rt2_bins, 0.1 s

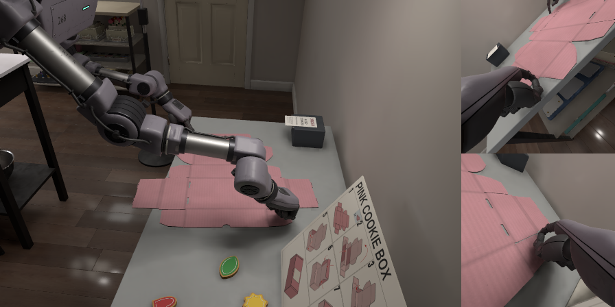R 616 -135 810, 0 0 -100, 81 59 1, 0, tips 32 78 94, 26 110 121, 5 40 64, -11 38 59, -27 36 55. L 253 266 807, 1 0 -100, -98 21 -1, 0, tips 33 -78 94, 26 -110 121, 5 -40 64, -11 -37 59, -27 -36 54. Base. Camera 556 -862 1506, -8 83 -56, 99 11 2

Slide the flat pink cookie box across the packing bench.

0 123 120 128 128 128 128 255 128 128 128 128 127 129 128 128 128 128 128 128 128 128 128 137 133 128 128 128 128 255 128 128 128 128 128 128 128 128 128 128 128 128 128 128 128 128 128 128
